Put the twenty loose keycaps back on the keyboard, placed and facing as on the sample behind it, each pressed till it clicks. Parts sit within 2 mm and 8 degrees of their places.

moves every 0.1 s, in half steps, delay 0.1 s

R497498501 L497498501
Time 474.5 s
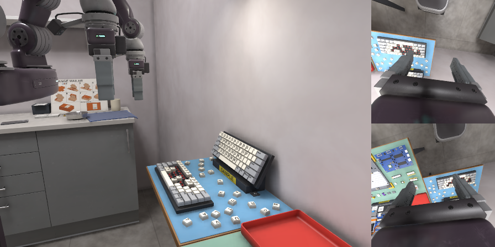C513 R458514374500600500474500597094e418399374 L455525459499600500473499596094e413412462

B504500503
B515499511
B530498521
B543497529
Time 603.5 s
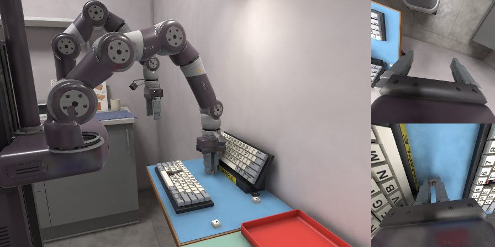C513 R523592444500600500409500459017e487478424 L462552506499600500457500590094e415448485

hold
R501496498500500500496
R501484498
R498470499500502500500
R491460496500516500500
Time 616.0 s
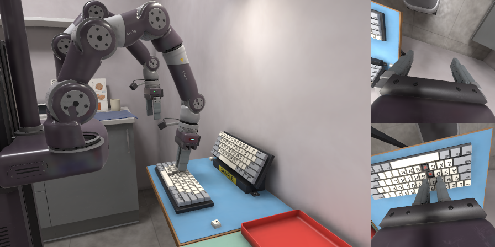C513 R495584435483598495470500595021e475467419 L462552506499600500457500590094e415448485

R498498499510500476500
R498498499507500483500
hold
hold
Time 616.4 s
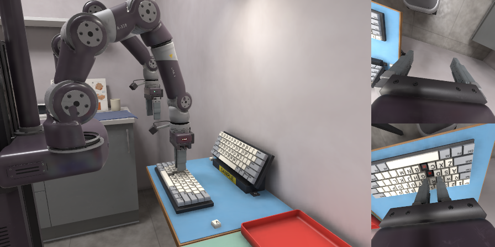C513 R495583435500600500470500595021e469463417 L462552506499600500457500590094e415448485

R500500500500500500486
hold
hold
hold
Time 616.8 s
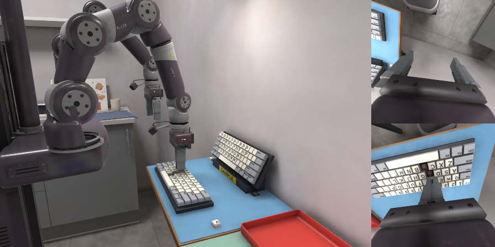C513 R495584435500600500470500595004e469463417 L463552506499600500457500590094e415448485

R498500499
R498510499
R498520499
R498522499
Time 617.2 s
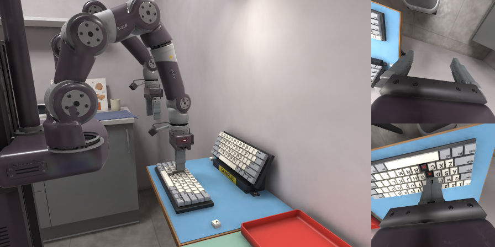C513 R495585435500600500470500595004e470464418 L462552506499600500457500590094e415448485

R499522497
R499522497
hold
hold
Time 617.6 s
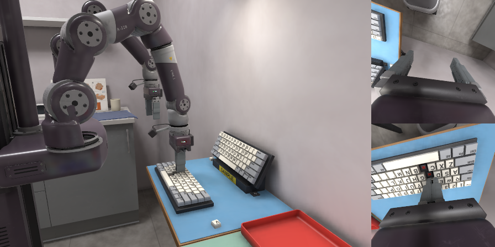C513 R495586435501600500470500595004e471465418 L462552506499600500457500590094e416448486

hold
R499502497
R499484502499502502500
R506476517501514498500
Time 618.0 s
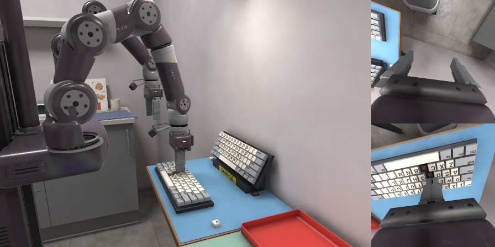C513 R495585435500600500470500595004e470465418 L462552506499600500457500590094e416448485

R512476539501532492519
R527488573501560486500
R542494605501584481500
R554498618497598480500
